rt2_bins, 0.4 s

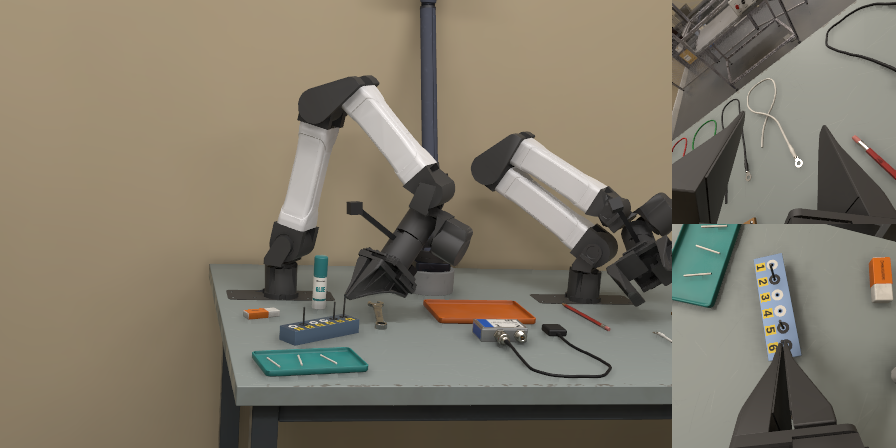R 281 -209 65, 32 -57 -76, -85 -52 3, 2. L 279 318 102, 91 -16 -38, -38 -68 -63, 75. Camera 2041 -552 523, -97 17 -19, 16 98 6

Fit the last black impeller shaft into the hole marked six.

0 128 129 124 131 126 128 253 128 128 128 128 128 128 0
